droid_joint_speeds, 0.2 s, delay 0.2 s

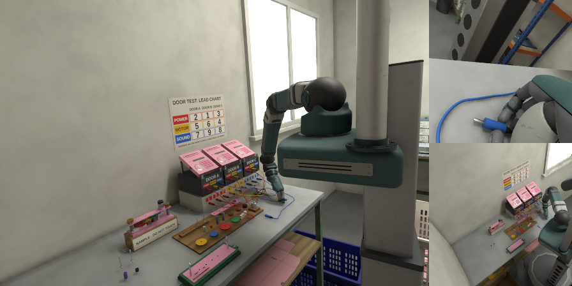R joints 48 86 66 66 -165, 319 -326 -4, -15 -7 -99, -49 87 1, 4, tips 17 33 107, 18 61 108, 6 43 74. Torso joints 806. Camera -76 733 527, 58 -79 -18, -81 -57 -10

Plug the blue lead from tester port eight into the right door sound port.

[0.02, -0.02, 0.05, -0.04, 0.02, 0.97, -0.001, -0.006, -0.007, -0.001, 0.008, -0.003, 0.000, 0.000, 0.000, 0.000]
